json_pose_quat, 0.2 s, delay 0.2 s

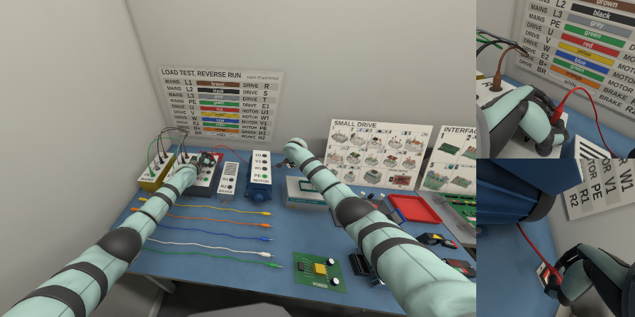R 681 -347 61, 1 -41 -91, 100 2 0, 1, tips 14 29 89, 16 48 91, 6 38 53. L 723 30 92, 39 -82 -41, -90 -43 -1, 10, tips 15 -24 90, 15 -55 91, 5 -36 62. Base. Head -7 36. Camera 135 -11 602, 74 -10 -66, -12 -99 1
{"right": {"position": [0.681, -0.347, 0.061], "rotation": [0.148, 0.685, 0.698, -0.146], "gripper": 0.001, "thumb": [0.014, 0.029, 0.089], "index": [0.016, 0.048, 0.091], "middle": [0.006, 0.038, 0.053]}, "left": {"position": [0.723, 0.030, 0.092], "rotation": [0.287, 0.709, -0.450, 0.461], "gripper": 0.010, "thumb": [0.015, -0.024, 0.090], "index": [0.015, -0.055, 0.091], "middle": [0.005, -0.036, 0.062]}, "base": [0.000, 0.000, 0.000], "head": [-0.121, 0.620]}

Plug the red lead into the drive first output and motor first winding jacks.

{"right": {"position": [0.688, -0.345, 0.088], "rotation": [0.115, 0.711, 0.685, -0.107], "gripper": 0.000, "thumb": [0.017, 0.046, 0.079], "index": [0.019, 0.032, 0.080], "middle": [0.006, 0.037, 0.053]}}
